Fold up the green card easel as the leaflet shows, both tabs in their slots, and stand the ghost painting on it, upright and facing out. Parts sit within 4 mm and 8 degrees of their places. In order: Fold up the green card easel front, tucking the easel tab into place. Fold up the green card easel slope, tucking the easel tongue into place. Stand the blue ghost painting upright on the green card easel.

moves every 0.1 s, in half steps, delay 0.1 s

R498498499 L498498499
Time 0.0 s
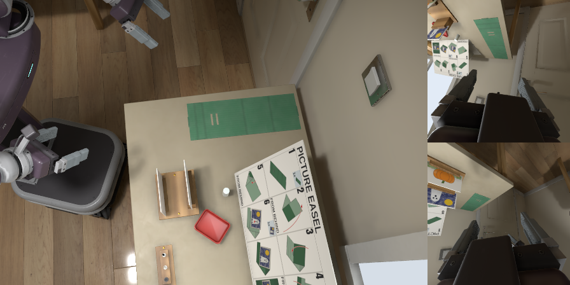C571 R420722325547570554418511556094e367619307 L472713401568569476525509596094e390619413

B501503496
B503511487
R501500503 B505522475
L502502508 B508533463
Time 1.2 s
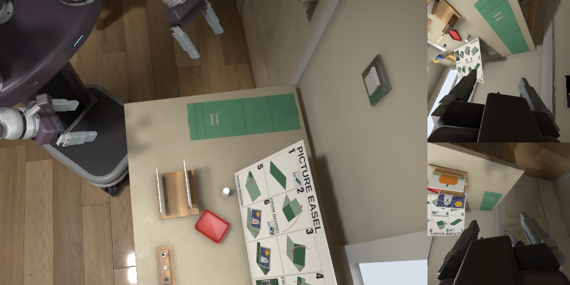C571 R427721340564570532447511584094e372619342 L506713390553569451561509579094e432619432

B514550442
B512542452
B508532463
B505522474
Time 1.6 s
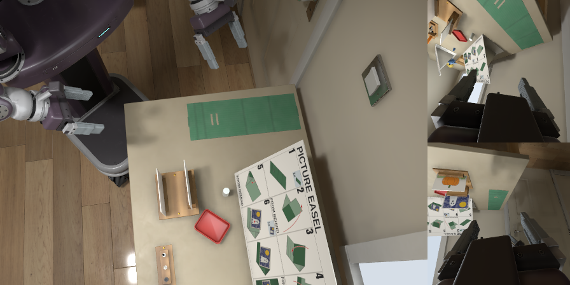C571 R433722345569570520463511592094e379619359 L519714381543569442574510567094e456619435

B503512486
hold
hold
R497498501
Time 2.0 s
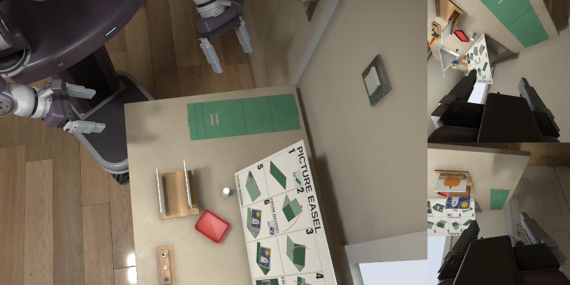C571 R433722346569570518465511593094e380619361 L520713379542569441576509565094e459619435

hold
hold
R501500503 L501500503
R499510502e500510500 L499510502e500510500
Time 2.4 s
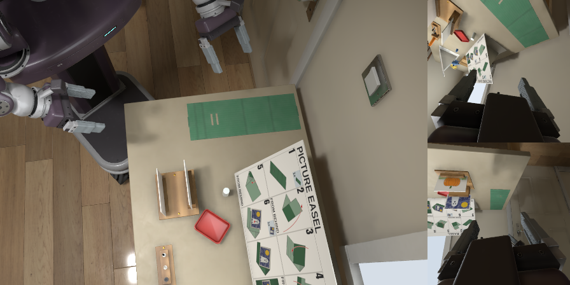C571 R433722346569570518465511593094e380619361 L520713379542569441576509565094e459619435

R498526499e500528500 L498526499e500528500
R498540499e501540498 L498540499e500540500
R500548500e503546495 L497548501e504546497
R499550502e503548495 L499550502e504548497
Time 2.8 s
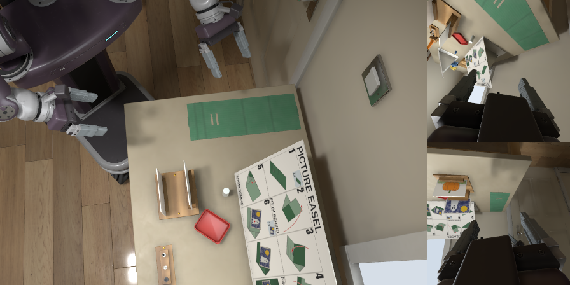C571 R433729346569570518465511593094e381624361 L520720379542569441576509565094e459625435

R499546502e501546498 L499546502e500546500
R497540501e498542504 L499538502e497542501
R497528501e494534511 L497526501e494536503
R499512502e495518509 L497512501e493520505
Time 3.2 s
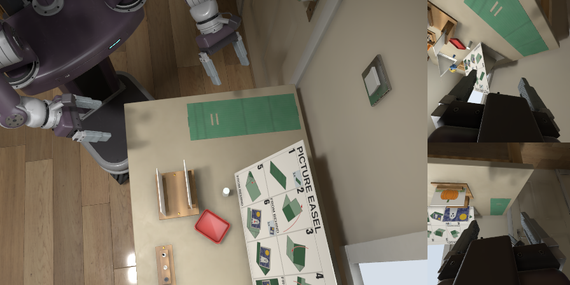C571 R433739346569570518465511593094e381635360 L520730379542569441576509565094e460635434

Le499506502
hold
L500500500
hold
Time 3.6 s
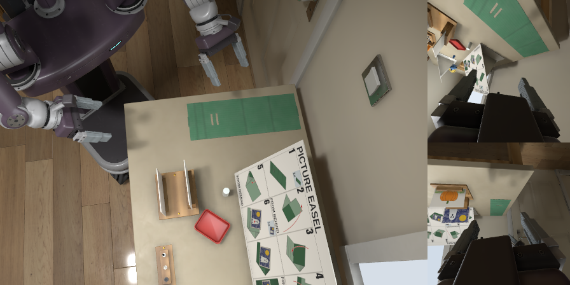C571 R433739346569570518465511593094e380637361 L520731379542569441576509565094e459637435

R500500500500500500494 L500500500499500502494
R508508502495494504500 L509504500494492508500
R520516504490488511486 L519510499486482518484
R536524505484482514500 L531514496479474527500
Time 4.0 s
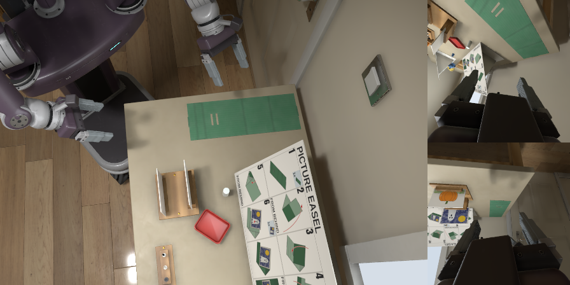C571 R435741346567572519462512592076e381637361 L521732378542569440572515568077e460637434

R546528504478478516488 L540516494472468535489
R550528504475478518500 L541518495470464539500
R552526505473476517488 L540518496472464540489
R554524506473476513500 L539516498476464541500
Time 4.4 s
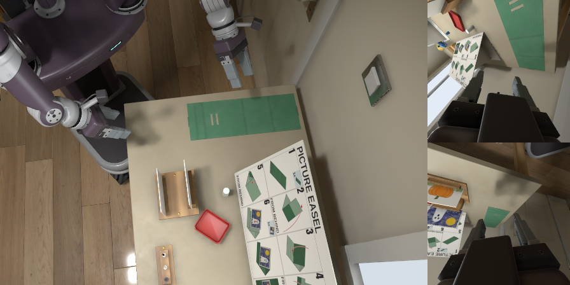C571 R445747346554583515445520581052e390639361 L530736377538568437545546576055e471640431

R555522507471478512488 L538516500478464542488
R557520508469476511500 L538516502478462542500
R559518509468476508489 L537518504479462543489
R561516509470478505500 L537520504481464544500
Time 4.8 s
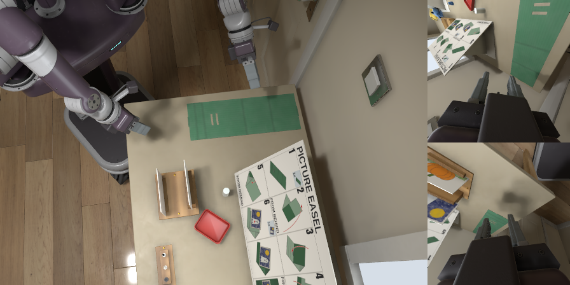C571 R459753348543590505429530564029e401641363 L539741377533568435504568573032e482644430

R562516510469478504488 L534522504483462545489
R563518513470478502500 L533526506485462546500
R564520516470478500491 L534528509487462545489
R563520518470478498500 L534532509490460545500
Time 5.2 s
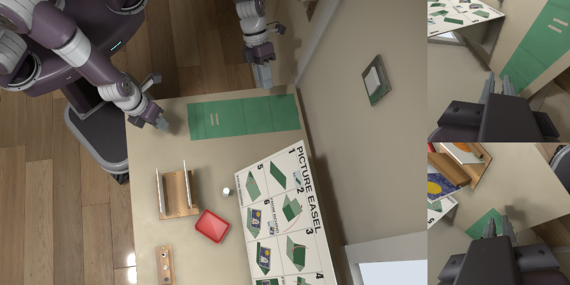C571 R473757351540591491419540543006e413645367 L547747378526571434460570559009e491650429

R560522518471480496494 L531536510492458545491
R559524520473482495500 L530540511493458544500
R559526522474482493500 L530544511495458543500
R558530524474482493500 L529550513497456544500
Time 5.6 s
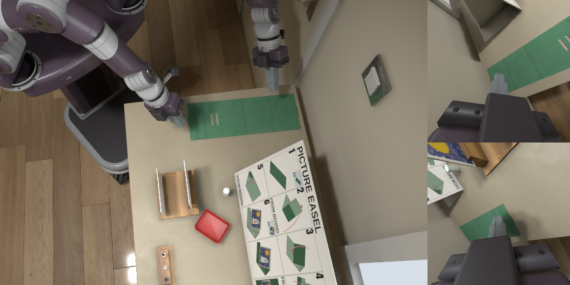C571 R487763355544587478415548521000e423654373 L555756380521575437423552537000e500657429

R555532525475482491500 L528556515498454542500
R553532528476482490500 L527560517499454540500
R550532529477484488500 L526560516503454538500
R541528524481486488500 L521552516504460531500
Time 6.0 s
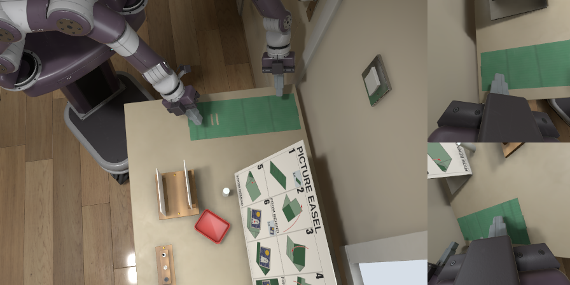C571 R500771361552580469416555500000e431665379 L562769383515581443403523507000e508669428

R528522519487488491500 L514540512501470523500
R514512512 L508520506501482512500
L501504503
hold
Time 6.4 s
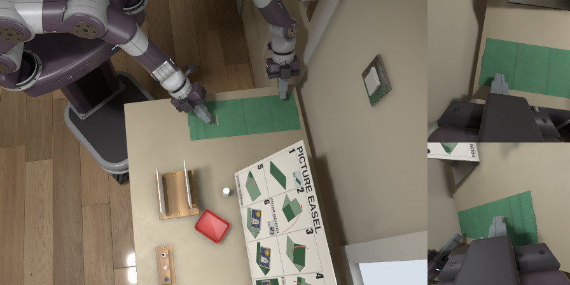C571 R506775364558574466419558491000e435674384 L565777385514583447401508488000e512677428

hold
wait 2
R496498498
L496494500
hold
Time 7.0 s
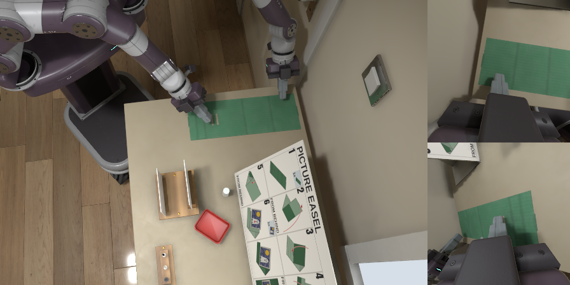C571 R505775364558574466420559490000e435674383 L565777385514583447401509488000e512677428

hold
hold
R498510499498500499500
R499522497
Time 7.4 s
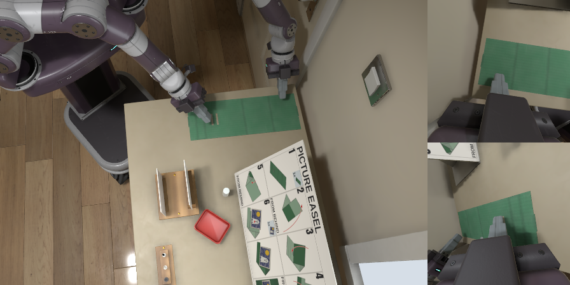C571 R505776364558574466420559490000e435675383 L565776385514583447401509488000e512676428

R499528497
R498524499
R496516500
R497506501
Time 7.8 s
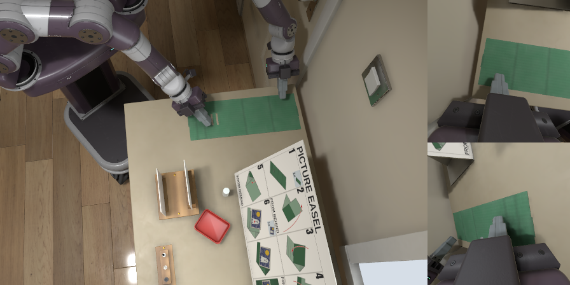C571 R506781363558574466420559490000e437679383 L565776385514584447401509488000e512676428

hold
R496502500
R485500499
R471500496
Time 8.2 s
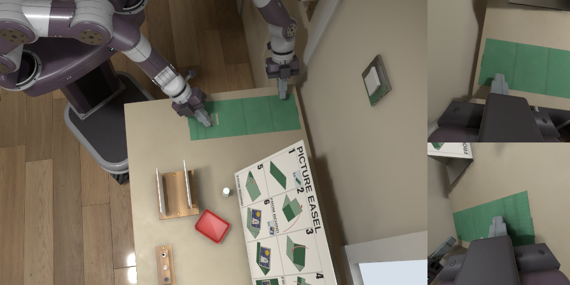C571 R505782363558573466420559490000e437679383 L565776385514583447401509488000e512676428

R458500494
R449502493
R445502493
R445502493
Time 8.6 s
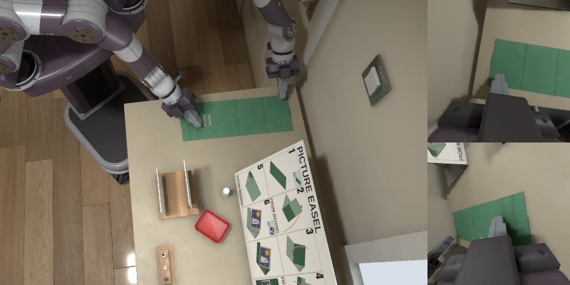C571 R497782362559573466420559490000e433677383 L565776385514583447401509488000e512676428

R454502494
R464502495
R480502496
R490500497
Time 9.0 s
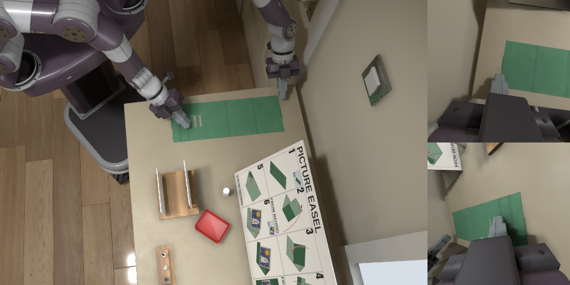C571 R488782362559573466420559490000e430675382 L565776385514583447401509488000e512677428

hold
hold
R496492498 L501506498
R498484499 L506514497
R509488500 L509516496
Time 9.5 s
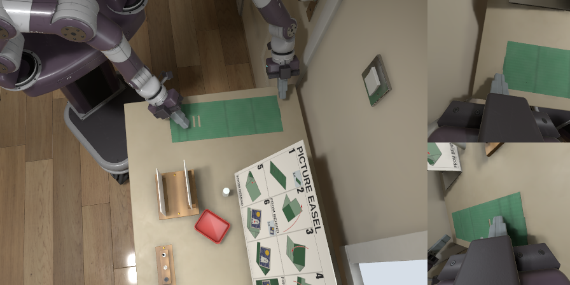C571 R488781361558574466420559490000e429674382 L565777385514584447401509488000e512677428

R515500501 L508516498500500500500
R511508501 L503518499
R503508499 L496518500
R498506499 L488508498
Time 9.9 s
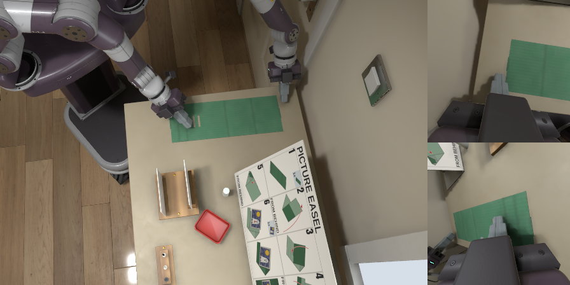C571 R490781361558574466420559490000e430675382 L567782384513584447401508488000e514682427

R496504500 L480502499
R496504500 L483498498
L489490499
L494476499
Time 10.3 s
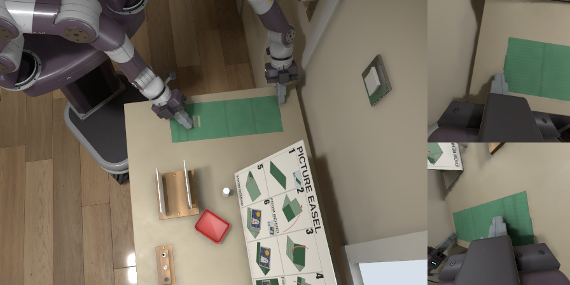C571 R491782361559573466420559490000e431676382 L565782384514583447401509488000e513681427

L492466498
L486456497
L478452495
L469452495
